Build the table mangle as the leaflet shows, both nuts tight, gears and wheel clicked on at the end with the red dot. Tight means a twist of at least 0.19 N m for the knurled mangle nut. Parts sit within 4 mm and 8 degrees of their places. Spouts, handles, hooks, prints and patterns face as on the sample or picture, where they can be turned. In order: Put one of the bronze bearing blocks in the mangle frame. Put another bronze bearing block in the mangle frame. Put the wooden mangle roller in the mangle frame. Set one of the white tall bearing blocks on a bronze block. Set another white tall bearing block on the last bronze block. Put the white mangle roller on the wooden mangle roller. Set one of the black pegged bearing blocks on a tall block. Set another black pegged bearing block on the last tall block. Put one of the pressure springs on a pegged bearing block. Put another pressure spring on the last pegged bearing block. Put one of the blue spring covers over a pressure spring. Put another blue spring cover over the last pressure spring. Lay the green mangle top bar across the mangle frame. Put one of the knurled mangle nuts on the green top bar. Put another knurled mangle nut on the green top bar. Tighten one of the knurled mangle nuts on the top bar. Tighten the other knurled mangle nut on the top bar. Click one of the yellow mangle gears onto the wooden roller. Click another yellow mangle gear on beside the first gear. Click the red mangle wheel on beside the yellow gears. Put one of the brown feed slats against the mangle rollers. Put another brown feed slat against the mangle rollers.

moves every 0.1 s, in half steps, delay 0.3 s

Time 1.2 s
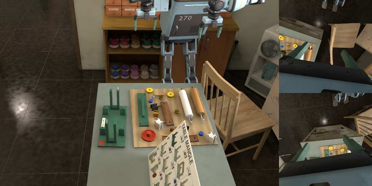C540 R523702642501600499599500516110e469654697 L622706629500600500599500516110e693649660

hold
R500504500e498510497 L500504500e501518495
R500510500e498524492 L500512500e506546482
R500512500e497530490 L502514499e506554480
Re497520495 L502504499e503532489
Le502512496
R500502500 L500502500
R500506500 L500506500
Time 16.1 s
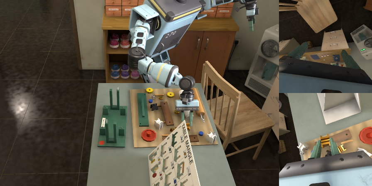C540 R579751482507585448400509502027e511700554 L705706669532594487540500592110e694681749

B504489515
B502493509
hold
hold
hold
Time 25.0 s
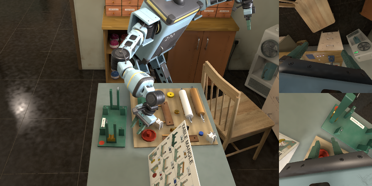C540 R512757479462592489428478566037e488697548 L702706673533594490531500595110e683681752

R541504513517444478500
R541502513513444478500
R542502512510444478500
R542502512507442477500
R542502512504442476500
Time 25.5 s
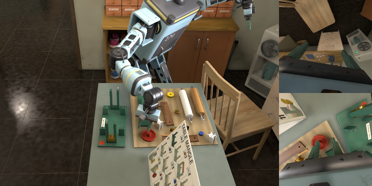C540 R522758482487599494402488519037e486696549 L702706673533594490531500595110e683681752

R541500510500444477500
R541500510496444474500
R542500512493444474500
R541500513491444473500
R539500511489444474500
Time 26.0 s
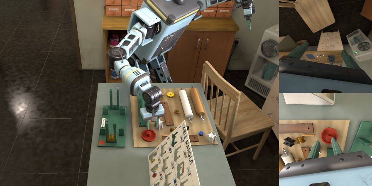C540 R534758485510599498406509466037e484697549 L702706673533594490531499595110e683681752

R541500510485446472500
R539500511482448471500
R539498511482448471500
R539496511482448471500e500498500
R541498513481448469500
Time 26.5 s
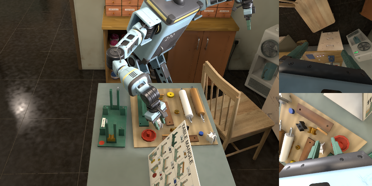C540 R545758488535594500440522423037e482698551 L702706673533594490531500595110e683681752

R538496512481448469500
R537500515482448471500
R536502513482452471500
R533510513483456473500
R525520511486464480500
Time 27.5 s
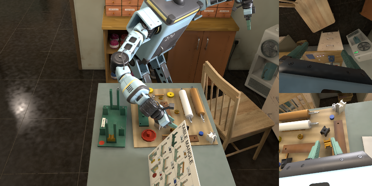C540 R564761495569570520527501404037e488704549 L702706673533594490531499595110e683681752

hold
hold
hold
R502510499
R502520499
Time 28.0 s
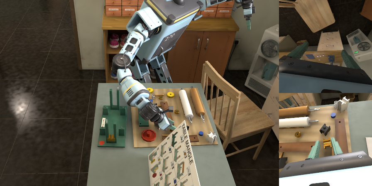C540 R564765495570569521529500404037e489706548 L702706673533594490531500595110e683681752

R502530499
R500534500
R500530500
R500520500
R500512500
R499506498
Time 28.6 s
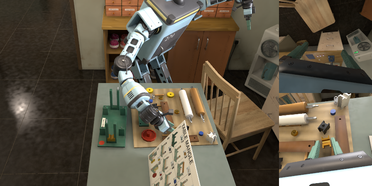C540 R564771495569569521529500404037e491709548 L702706673533594490531499595110e683681752

hold
R500500500
R500500500500500500463
hold
hold
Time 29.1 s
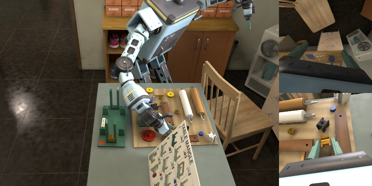C540 R564774495570569521529500404037e493711548 L702706673533594490531499595110e683681752

hold
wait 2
R500490500
R500476500
R500454500
R502434503
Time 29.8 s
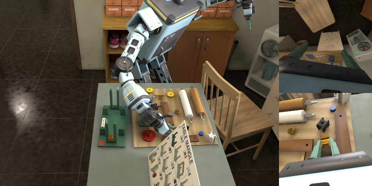C540 R564774495569569521529500404027e493711548 L702706673533594490531499595110e683681752

R508414509500496500500
R512406521500492500500
R516414526500492500500
R517430527500492500500
R512452521500492500500
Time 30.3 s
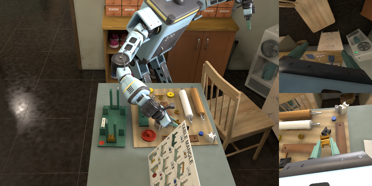C540 R565757496569569522531499405027e488705549 L702706673533594490531499595110e683681752

R507470512500494500500
R503486505
hold
hold
B500500499
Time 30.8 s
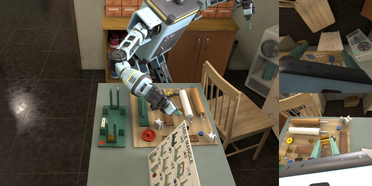C540 R568743502567570526537499407027e485700549 L702706673533594490531499595110e683681752

B500500493
B500500482
B500500469
B500500457
B501499446
B501499437
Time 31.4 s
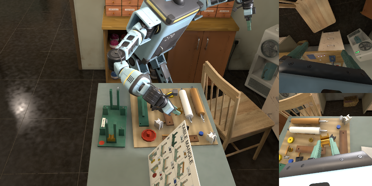C540 R564743501567570525535499406027e482700551 L702706669533594489533500594110e684681749

R500500500 B501499431
B501499426
B501499424
B500500425
B500500428
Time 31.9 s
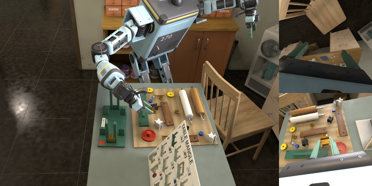C540 R527743503571570510515499401027e457700568 L696706638530594482552499585110e696681719

B500499432
B501499439
B501499448
B501500459
B500500471
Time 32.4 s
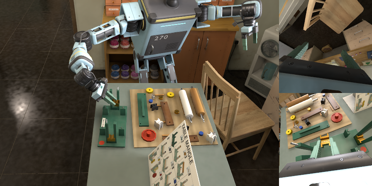C540 R479743517571569490487499401027e430700599 L679706601524594475573499568110e701681679

B500500484
hold
hold
hold
hold
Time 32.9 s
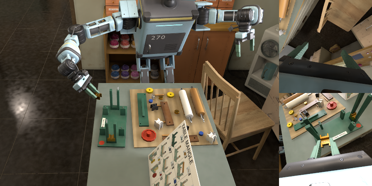C540 R457743528569569480473499404027e420700616 L667706584520594472582499557110e700681658

hold
R507490503500498500500
R515476505500494500500
R527456510500488500500
R540440516500484500500
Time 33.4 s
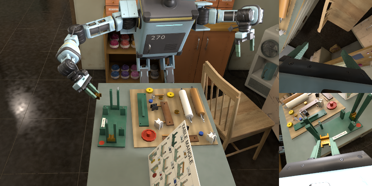C540 R457743528569570480473499404027e420700616 L667706584520594472582499557110e700681658

R551430518500480500500
R557432521500478500500
R563458523502480499500
R563484523501482497500
R551510518499486498500
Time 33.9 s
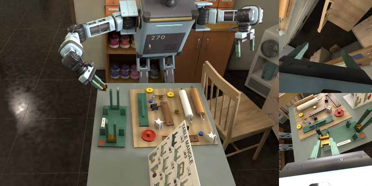C540 R467729532571570490487499401027e421698615 L667706584520594472582499557110e700681658

R533526513499492498500
R516534507
R505530501
R500524500
R500518500
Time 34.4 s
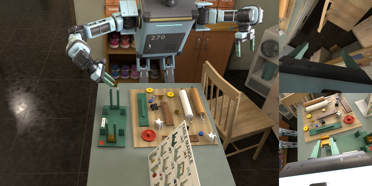C540 R480729537572569499499499400027e422698612 L667706584520594472582499557110e700681658

R500512500
R500506500
R500502500
R500502500
hold
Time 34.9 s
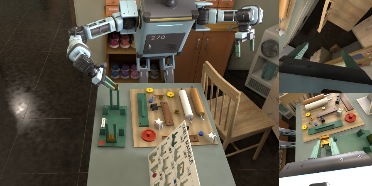C540 R480734537572569499499499400027e422700612 L667706584520594472582499557110e700681658

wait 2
R500500500
R499504498
R499508498
R500508500
R500508500
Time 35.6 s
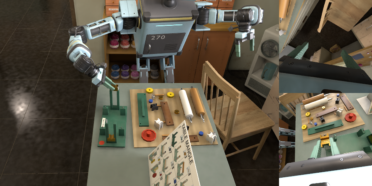C540 R480735537572569499499499400027e422700612 L667706584520594472582499557110e700681658

R498508501
R498506501
hold
hold
hold
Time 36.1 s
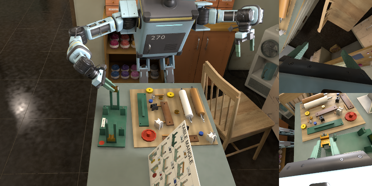C540 R480738537572569499499499400027e422701612 L667706584520594472582499557110e700681658

R500508500
R500520500
R500538500
R500552500
R500564500e504512495
R500566500
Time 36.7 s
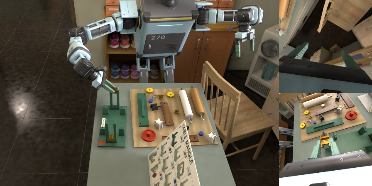C540 R480741537572569499499499400027e422701612 L667706584520594472582499557110e700681658

R500564500500500500500
R501564502
R500554500
R498540501
R500528500
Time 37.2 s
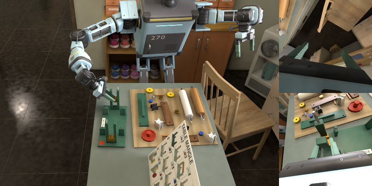C540 R480758536572569499499499400027e424706611 L667706584520594472582500557110e700681658

R500518500
R500510500
hold
R500500500
hold
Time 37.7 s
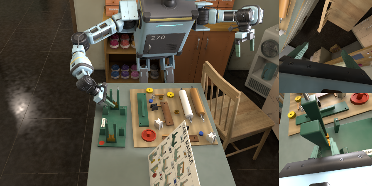C540 R480767536572569499499499400027e425710610 L667706584520594472582499557110e700681658

hold
R500500500500500500510
hold
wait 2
R496494500
R486486499
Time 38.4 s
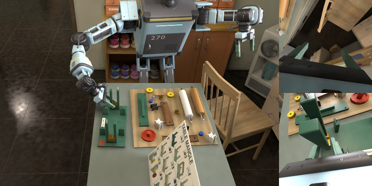C540 R480767536572569499499499400037e425710610 L667706584520594472582499557110e700681658

R468470501
R447450502
R442426500504504502524
R452404498509510504500
R474386499516514507500
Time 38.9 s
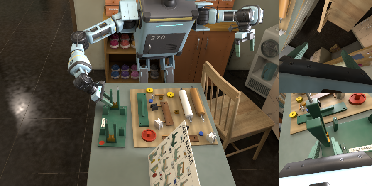C540 R475763536572569499499499400037e424708611 L667706584520594472582499557110e700681658

R493378500521520511500
R517386501522526513500e498464497
R545408505524528513500e502466492
R577440507523530512500e509482483
R608478509519530512500e513496478
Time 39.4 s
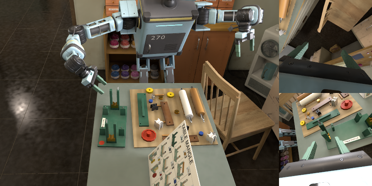C540 R467734537567574498486511402061e421699614 L667706584520594472582499557110e700681658

R624500512516530511500
R630512515516530511500
R628514514515530510500
R628516514515530510500
R628516514515530510500e557498433
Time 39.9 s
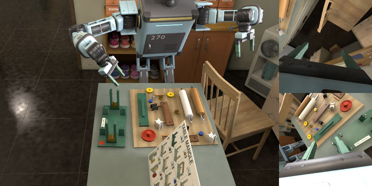C540 R493725539558582496458525413061e424695609 L667706584520594472582499557110e700681658

R630516515515530510500e569494428
R629516516516530511500e580494428
R628514514515530510500e590494429
R626514515515530510500e598494434
R627516517516530511500e610494438
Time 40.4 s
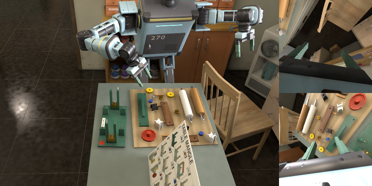C540 R528729543548588494434531432061e437696593 L667706584520594472582499557110e700681658

R628512514515530510500e624490446
R628516514515530510500e630490456
R627516517515530510500
R627516517513530511500
R626514515513528511500
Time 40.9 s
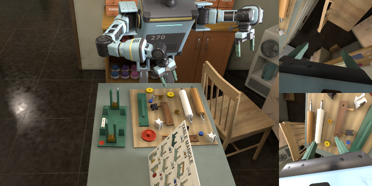C540 R563733547537593496415532458061e466694575 L667706584520594472582499557110e700681658

R624514516513528511500
R604526514512524509500
R574544511508516505500
R543566505504510502500
R516582500
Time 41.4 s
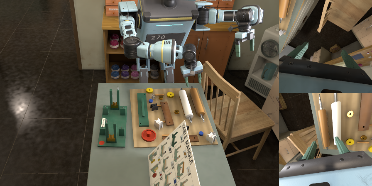C540 R597737552527596501405526486061e504692571 L667706584520594472582499557110e700681658

R502580499
R498562501
R500542500
R500530500
R500518500
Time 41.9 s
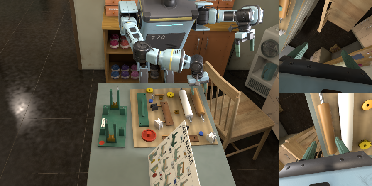C540 R605756553525597502403525493061e517700574 L667706584520594472582499557110e700681658

R499508498
R499502498
hold
hold
R500508500
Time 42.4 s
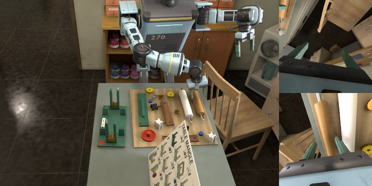C540 R605762553525597502403525493061e517704574 L667706584520594472582500557110e700681658

R502518499
R502532499502500499500
R502540499
R500540500
R500532500
R500524500
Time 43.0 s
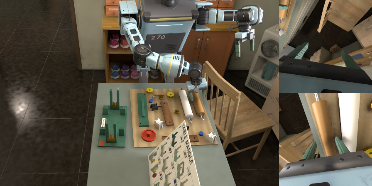C540 R605767552525597502404525493061e518706575 L667706584520594472582499557110e700681658

R500516500
R500510500
hold
hold
R500500500500500500460
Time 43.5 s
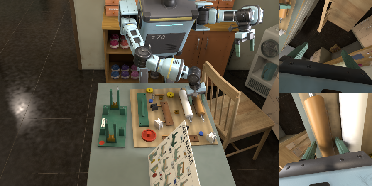C540 R605774552525597502404525493061e518710576 L667706584520594472582499557110e700681658

R500500500500500500460
R500500500500500500460
R500502500500500500460
R499500498500500500490
R499500498500500500490
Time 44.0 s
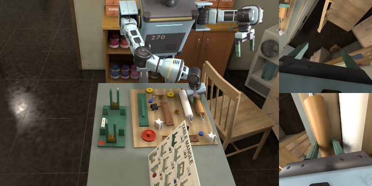C540 R605774552525597502404525493042e518711576 L667706584520594472582499557110e700681658

R499500498500500500490
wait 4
R499488498
R497472499
R495442496
R485416490
R456412478500502500500
R426426463
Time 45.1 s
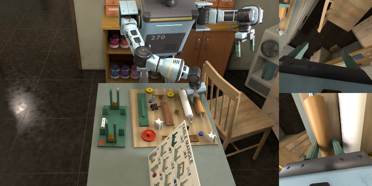C540 R605772552525597502403525493042e518710576 L667706584520594472582499557110e700681658

R406440449
R396446444500502500500
R394450445
R394448445500502500500e419470498
R394450445e428470501
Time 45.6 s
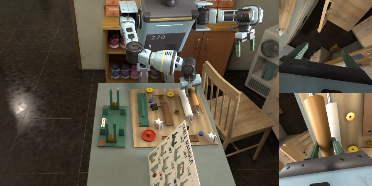C540 R590752545525597502403525494042e504700571 L667706584520594472582500557110e700681658

R393450443500502500500e431474506
R392452446500504500500e437478508
R391452447e441480510
R389456448500502500500e444482513
R385462453500502500500e447482513
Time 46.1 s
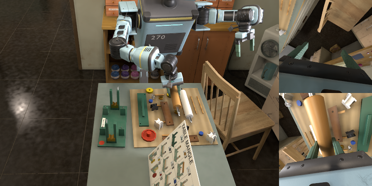C540 R562739529525597501403525496042e483693571 L667706584520594472582500557110e700680658

R382470459e448486515
R379476463500502500500e447490520
R377482467
R373488472500504500500
R373494476
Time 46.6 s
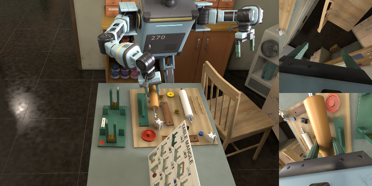C540 R531729516525597501403525497042e468689574 L667706584520594472582500557110e700681658

R375496480
R388502481498502501500
R406512484
R435538490
R465564496
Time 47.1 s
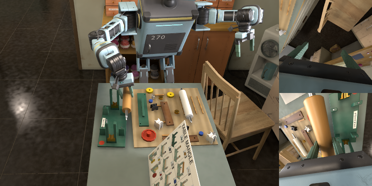C540 R497727509526597501403526499042e456688580 L667706584520594472582499557110e700681658

R487578498
R497576499
R503566501
R503556501
R501542502
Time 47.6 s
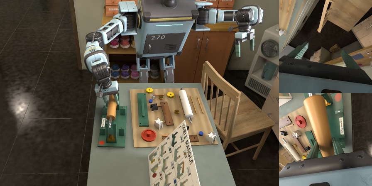C540 R481740506525597500403525500042e452693582 L667706584520594472582499557110e700681658

R499534503
R500522500
R500516500
R500510500
R500506500
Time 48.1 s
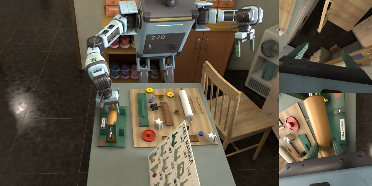C540 R482755506525597499403525500042e452700582 L667706584520594472582499557110e700681658

R500502500
hold
hold
hold
R499506503
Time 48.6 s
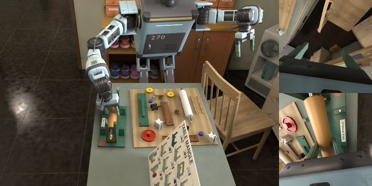C540 R482759506525597500403525500042e453701582 L667706584520594472582499557110e700681658

R499516503500502500500
R498524501
R500526500
R500524500
R500516500
R500506500
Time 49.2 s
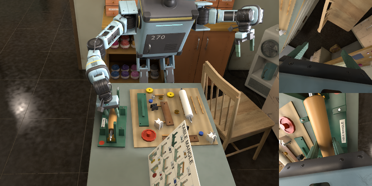C540 R481763506525597499403525501042e453703582 L667706584520594472582499557110e700681658

R501502502
hold
hold
R500500500500500500510
hold
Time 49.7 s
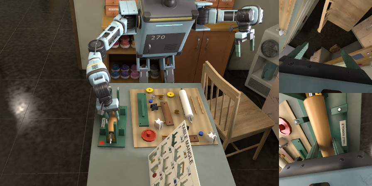C540 R482767506525597499403525501042e454705582 L667706584520594472582499557110e700681658

hold
hold
R500500500
R500490500
R500474500
R500450500
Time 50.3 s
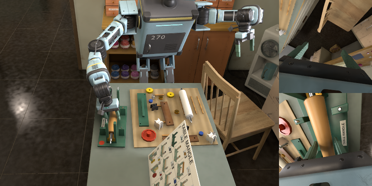C540 R482767506525597499403525501052e454705582 L667706584520594472582499557110e700681658

R503430501500498500493
R516432500498496501500
R534446498497490502500
R563472497493480504500e520480486
R591494496491470508500
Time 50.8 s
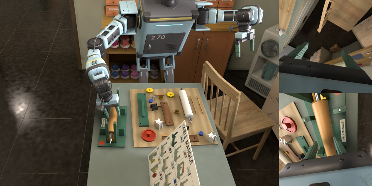C540 R482757506525597499403525500048e453701582 L667706584520594472582499557110e700681658

R610504497487464510500
R617504497487462510500
R622504496487462510500
R623506498487460510500
R618506499487462510500
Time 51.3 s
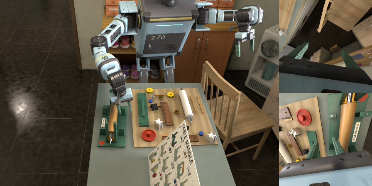C540 R501751505520598497404519478045e459697578 L667706584520594472582499557110e700681658

R610506497489464509500
R591514496491470508500
R569526498494478506500
R541534498498488504500
R520534498497494502500
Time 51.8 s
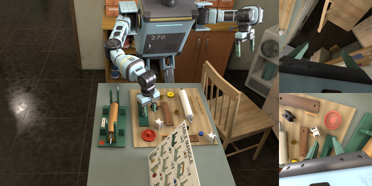C540 R533752505513599492417506444045e480697572 L667706584520594472582499557110e700681658

R506526499
R501518502
R500510500
R499506498
R500502500
